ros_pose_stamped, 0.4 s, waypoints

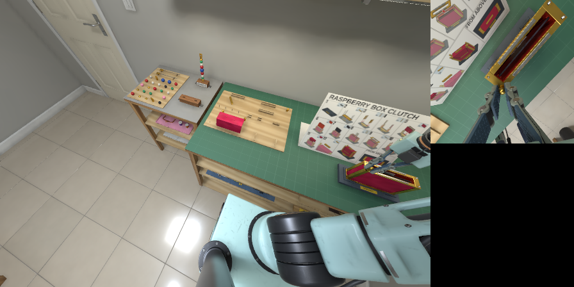R 454 -348 159, 0 0 -100, -57 -82 0, 13. Base. Camera -18 163 719, 48 21 -85, 40 -91 0
pose: {position: {x: 0.4541, y: -0.3478, z: 0.1585}, orientation: {x: 0.954, y: -0.300, z: 0.000, w: 0.001}}
gripper: {position: 0.0131}
base: {forward: 0.0000, left: 0.0000, turn_left: 0.000}

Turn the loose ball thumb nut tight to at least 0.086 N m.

pose: {position: {x: 0.4541, y: -0.3478, z: 0.1585}, orientation: {x: 0.842, y: -0.540, z: 0.000, w: 0.001}}
gripper: {position: 0.0000}
base: {forward: 0.0000, left: 0.0001, turn_left: 0.000}
